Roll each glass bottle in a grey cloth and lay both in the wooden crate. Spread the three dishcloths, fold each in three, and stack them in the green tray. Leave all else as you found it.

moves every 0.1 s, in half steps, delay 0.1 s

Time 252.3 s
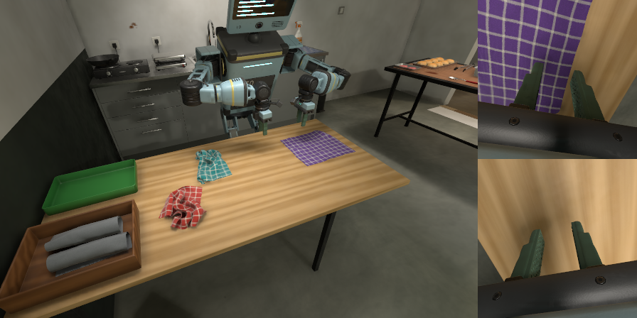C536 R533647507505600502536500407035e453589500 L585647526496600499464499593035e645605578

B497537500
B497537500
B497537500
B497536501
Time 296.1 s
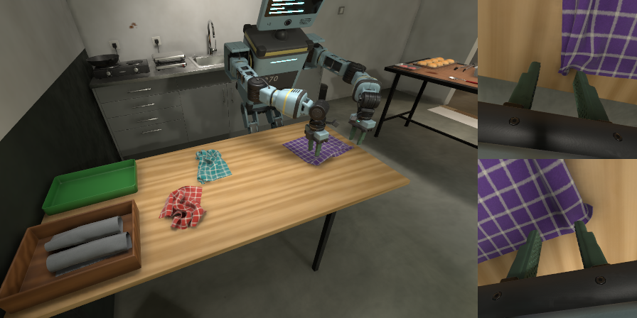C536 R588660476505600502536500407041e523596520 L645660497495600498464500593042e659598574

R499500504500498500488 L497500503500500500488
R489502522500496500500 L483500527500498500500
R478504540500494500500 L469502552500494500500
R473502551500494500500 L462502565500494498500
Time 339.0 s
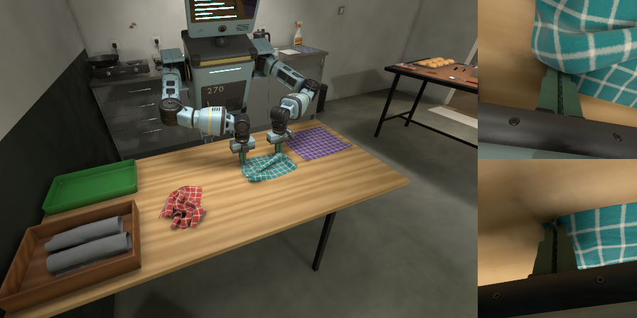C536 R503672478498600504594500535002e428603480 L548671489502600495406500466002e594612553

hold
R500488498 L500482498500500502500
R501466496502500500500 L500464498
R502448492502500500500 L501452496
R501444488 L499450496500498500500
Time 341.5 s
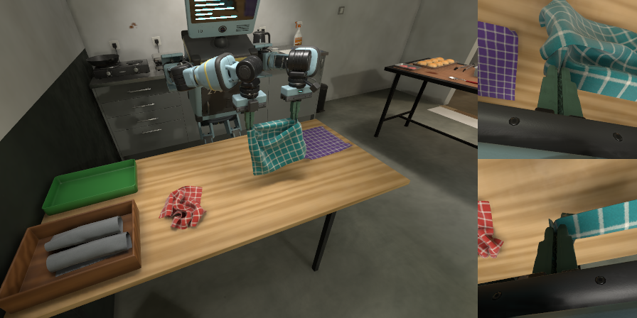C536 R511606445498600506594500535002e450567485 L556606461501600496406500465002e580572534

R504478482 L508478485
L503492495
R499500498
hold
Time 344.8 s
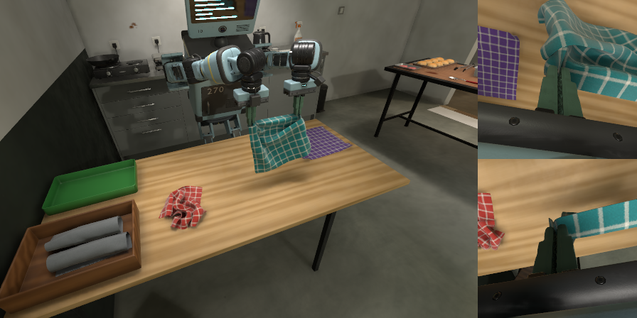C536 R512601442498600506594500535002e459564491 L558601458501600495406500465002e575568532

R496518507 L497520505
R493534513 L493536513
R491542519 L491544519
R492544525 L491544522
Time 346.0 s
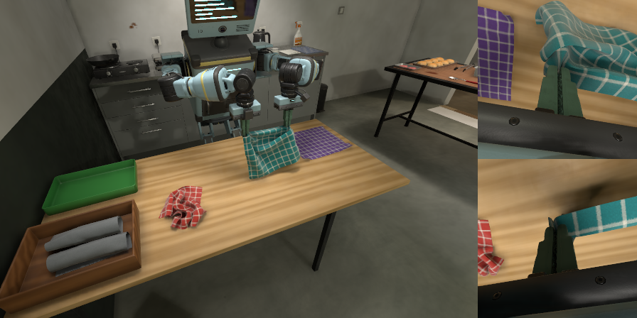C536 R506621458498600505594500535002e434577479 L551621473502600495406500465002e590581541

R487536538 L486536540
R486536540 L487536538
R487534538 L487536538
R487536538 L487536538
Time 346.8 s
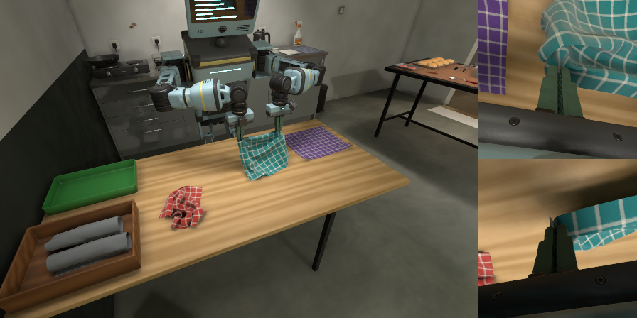C536 R500636474498600505594500535002e424586477 L545637489501600495406499465002e597590549

R487538536e485514501 L487536538
R487536536 L487536536
R487538538 L487536538
R487534536 L487536538
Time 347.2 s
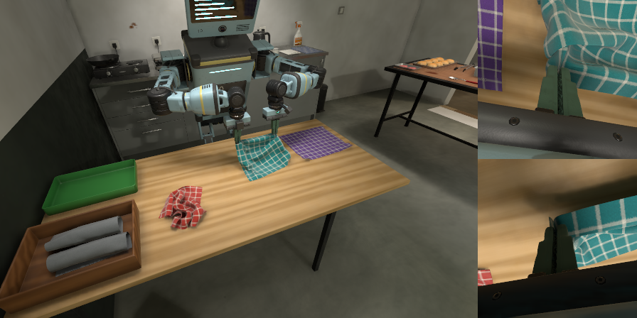C536 R497645482498600506594500535002e421590477 L542645498501600495406499465002e599594552

R487536536 L487536538
R487538538 L487536536
R487536538 L485536536
R487536536 L485536536
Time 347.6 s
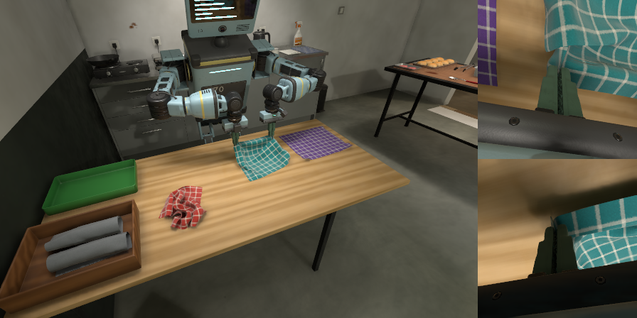C536 R494652490498600505594500535002e418595477 L540652506501600495406499465002e601599555

R488536534 L488536534
R488536534 L490534535
R488534532 L490534535
R488534532 L488534532e500514508
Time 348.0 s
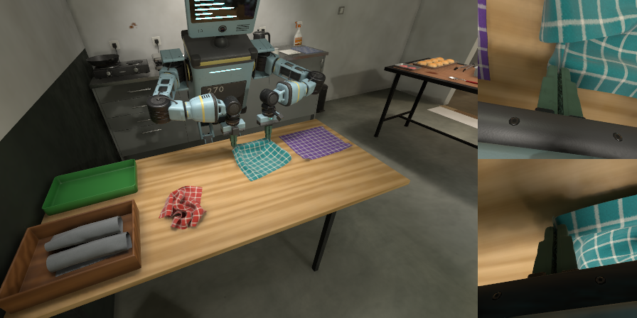C536 R492660498498600506594500535002e417599478 L537660513501600495406499465002e601604558

R488534532 L486536532e500516508
R489534530 L489532530e498516508
R493522519 L493520519
R499506506
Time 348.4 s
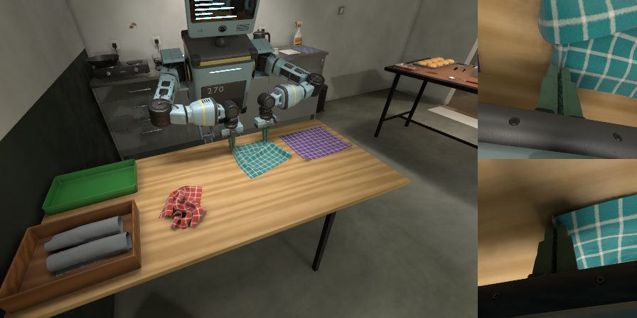C536 R489667505498600506594500535002e416604479 L534668520501600495406499465002e601607560

hold
L500500500
L500500500500500500538
R500502500 L501500502
R500506500 L505500503
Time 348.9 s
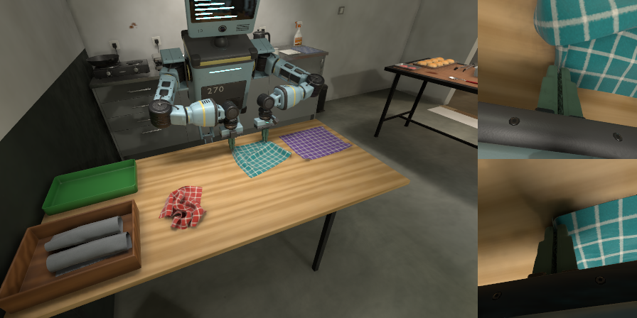C536 R489668506498600506594500535002e416604480 L534668521501600495406499465006e601608560

R500508502 L505500503
R500506502 L505498503
R500506500 L505498503
R500506500 L505498503500500498500
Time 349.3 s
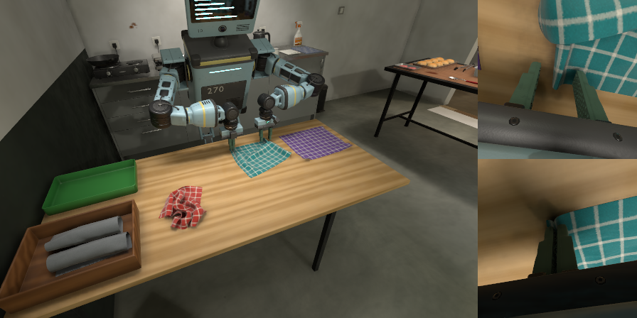C536 R489670506498600506594500535002e416605480 L535668522501600495406499465040e602607562

R500506502498500500500 L505500503
R500506502 L505500503
R500506502 L505500505
R500506500 L505500505
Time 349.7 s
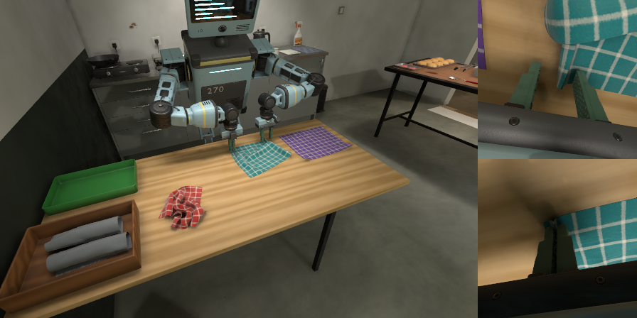C536 R489671506498600505594500535002e416606480 L536668522502600495406500465040e603607562

hold
hold
hold
L503480497
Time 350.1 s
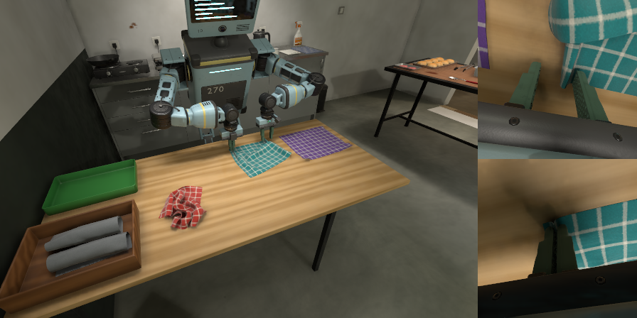C536 R489672506498600505594500535002e416606480 L537668523502600495406500465040e603607563

L508460494
L511456488
L512462484502502500490
L517468473
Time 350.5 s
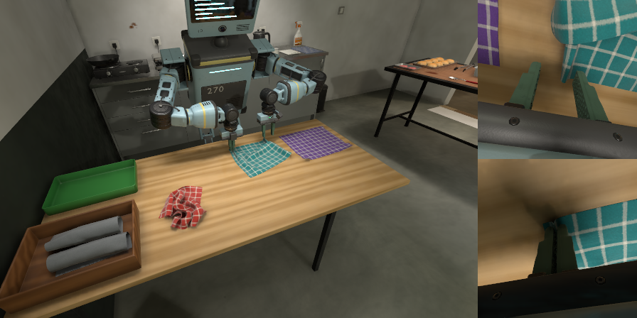C536 R489672506498600505594500535002e416606480 L538661521502600495406500465040e604604563

L520474466500500500500
L524480459
L525484455
L524484452e497482487
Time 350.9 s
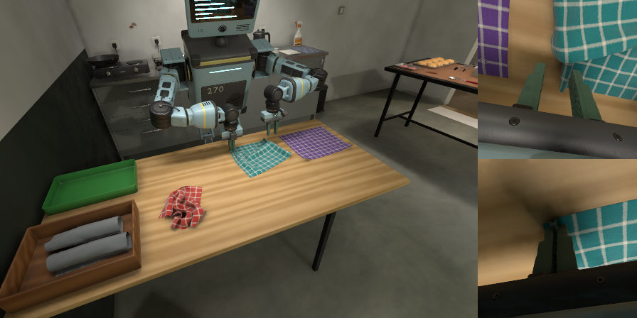C536 R489672506498600505594500535002e416606480 L543655514502600495406500465030e605600562

L523486454
L515492471
hold
hold
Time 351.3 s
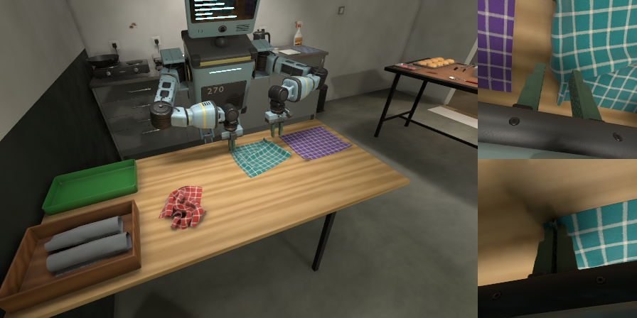C536 R489672506498600505594500535002e416606480 L547653506502600495406500465030e604597560

hold
R500502500
hold
R500502500
hold
R498504500500500500510
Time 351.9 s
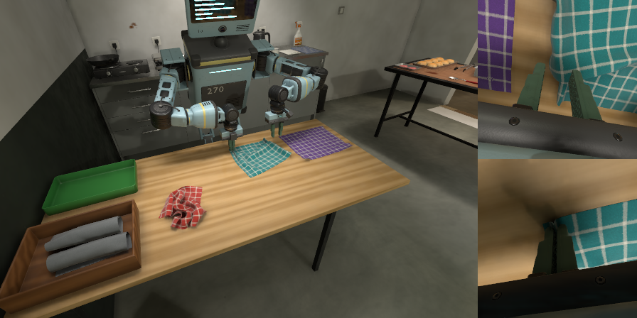C536 R489672506499600505594500535002e416606480 L547653506502600495406500465030e604598560

R494502499500500500507
R490502498500500500506
R488502497
R490502498500500500513
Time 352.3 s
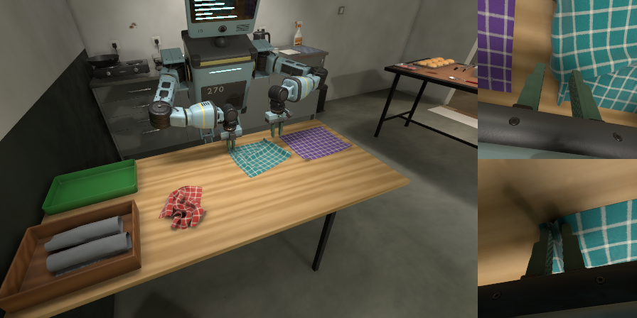C536 R487672506499600505594500535017e415606480 L547653506502600495406500465030e604598560

R491502496
R491502496500500500508
R488502497
R488502497502500500509
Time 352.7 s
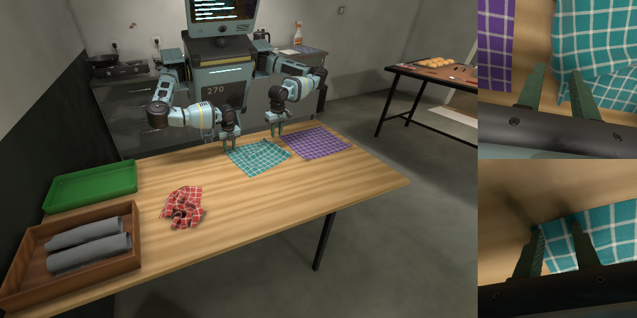C536 R486672505499600504594499535033e413606480 L547653506502600495406500465030e604598560

R490502498
R492502498
hold
R498500500
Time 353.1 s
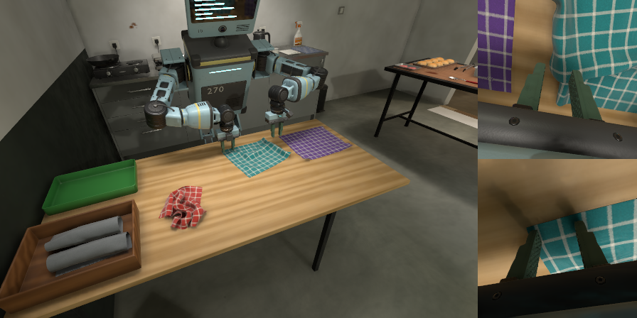C536 R484672505499600505594499535042e411606480 L547653506502600495406500465030e604598560

hold
hold
R500482500500502500493 L508508477500488500500
R500462500 L514514452500474500500
R502452499 L514518442500470500500
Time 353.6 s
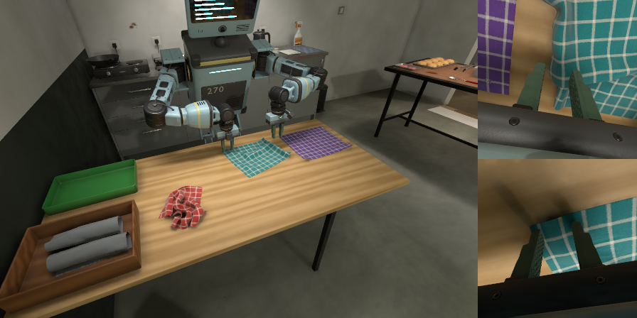C536 R484669505499600505594499534035e411605480 L548654503502600495408500460030e604598559

R506458501500500502495 L513518446500472500500
R524474510 L509516463500482500500
R547492517 L505514481
R559500520 L503514488
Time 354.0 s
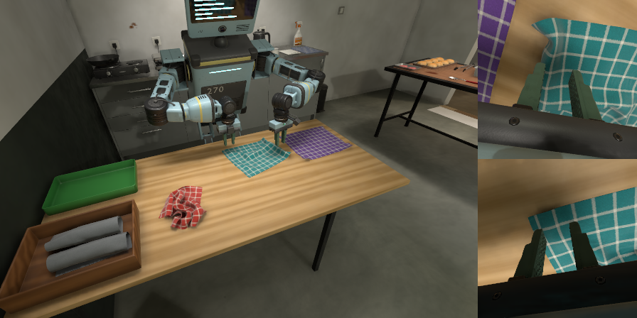C536 R487662506498600505594500534030e413601479 L550658493503600496416500445030e599600554

R561502519 L501514488
R559502518 L499514487
R559502518 L499514487
R561500521 L501514488
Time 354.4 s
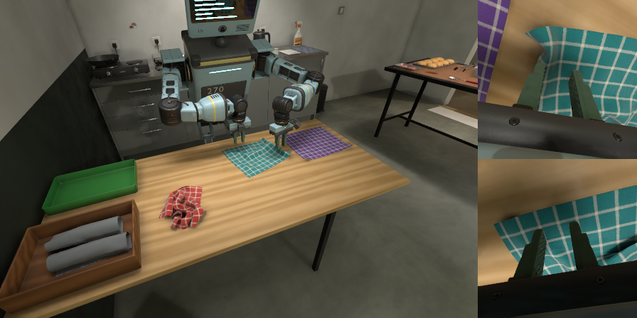C536 R500662510498600505594501534030e427603480 L550661490503600496416500445030e598601553

R561500521 L503514488
R559502518 L501514488
R559502518 L499512487
R559502518 L499512487
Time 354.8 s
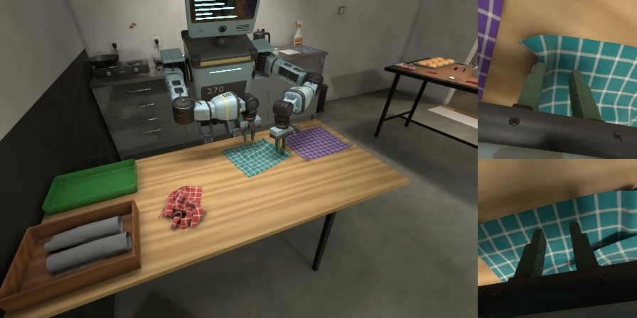C536 R513662514497600505594501534030e441603483 L551664488503600496416500445030e596603551

R555504517 L500514490
R538518511 L501518494
R521532507 L500522498
R511540505 L500524500
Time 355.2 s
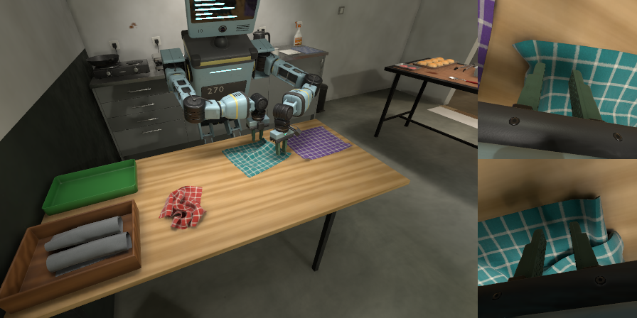C536 R523665517498600505594501534030e451604488 L551667486503600496416500445030e595604550

R508538502 L498522500
R506524501 L500512500
L500504500
hold
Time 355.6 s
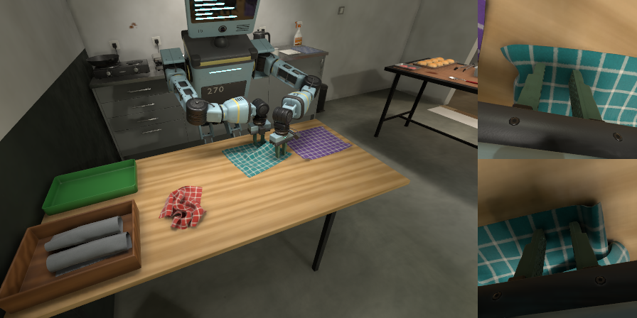C536 R525671518498600505594500534030e453608490 L551671486503600496416500445030e594606550

hold
L500502500
R500502500
R500504500 L500504500
R500506500 L500504500
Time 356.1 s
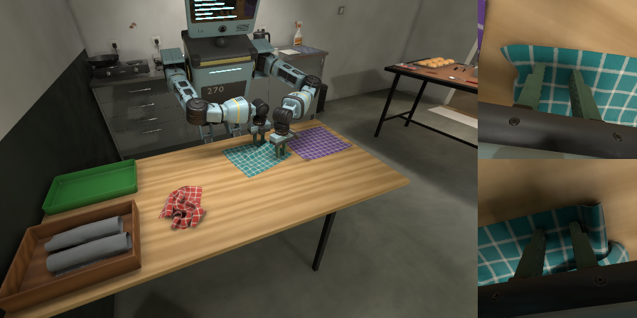C536 R525672518498600505594500534030e453608490 L551671486503600496416500445030e594606550

L500504500
L500504500
L499504494500502500500
L497504485500504500497
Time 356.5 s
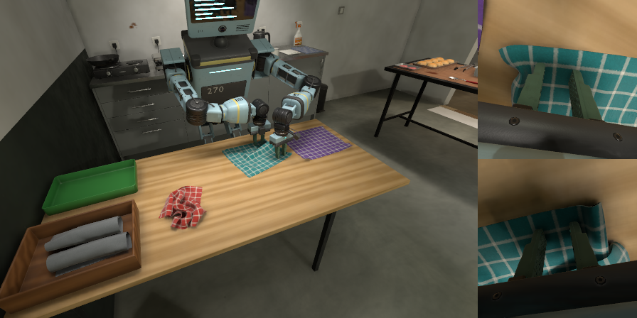C536 R525672518498600505594500534030e453608490 L550672486503600496416500445031e594607550

L495504478500508500490
L495504476500510500500
L495504476500510500509
L495502476500508500500
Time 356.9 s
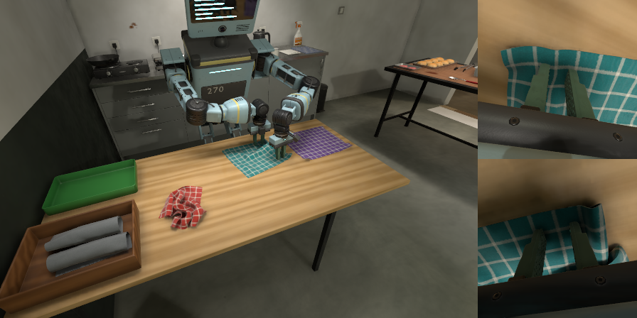C536 R525672518498600505594500534030e453608490 L550672482503600496413500450021e592607548

L493502476498508500500
L493502476498508500500
L493502476500510500500
L495502476500510500500
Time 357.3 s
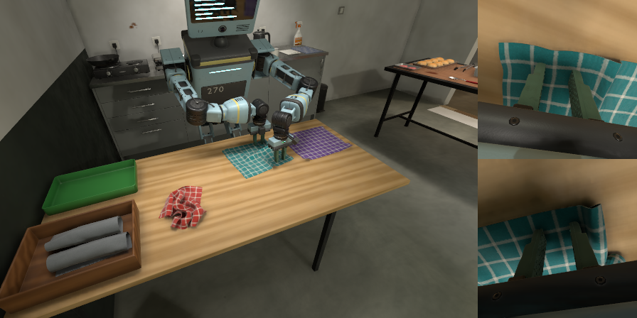C536 R525672518498600505594500534030e453608490 L548672477503600496410500456030e588606544

L495502476500508500500
L493502476500508500500
L493502476498508500500
L493502476498510500500
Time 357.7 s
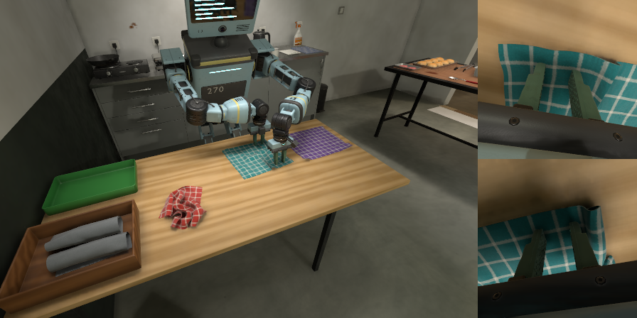C536 R525672518498600505594500534030e453608490 L547672472502600496408501461030e585606541

L496502481
L498502489500504502500
hold
L500502498500500500500
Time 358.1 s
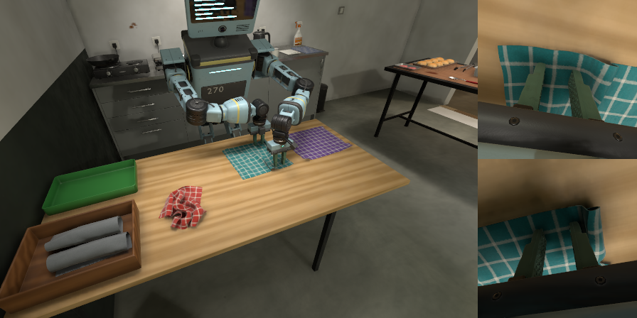C536 R525672518498600505594500534030e453608490 L546672469502600495406500465030e582606539

hold
L500502500
R498492500 L500492500
R496474499 L500474500
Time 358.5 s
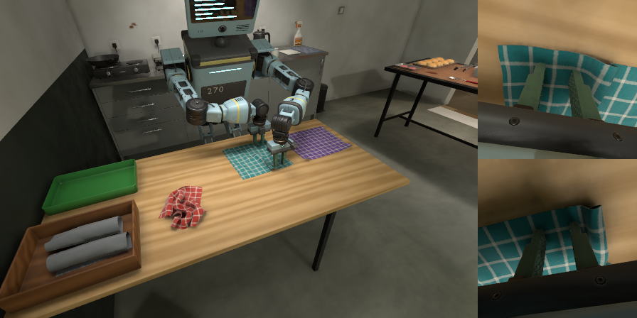C536 R525672518498600505594500534030e453608490 L546672469502600496406500465030e582606539

R495460497500498500500 L500458500
R491458496 L503456503
R488466491500506500530 L506460508500504500512
R483476486500518500500 L507468512500512500500
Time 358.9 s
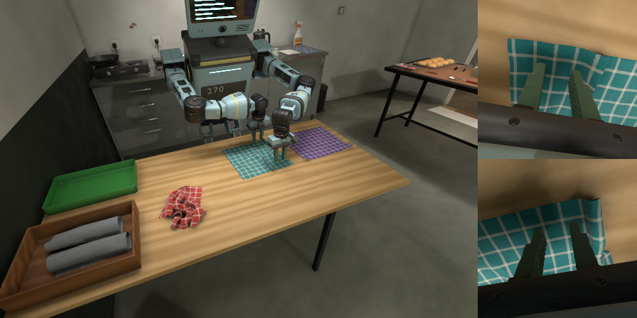C536 R523663517498600505594500533032e451604487 L547662470502600495406500466034e584602539

R480480481500526500500 L510472517500518500500
R476486478500530500500 L511476521500520500500
R476490478500530500500 L513476522500520500500
R475490477500530500500 L515476522500520500500
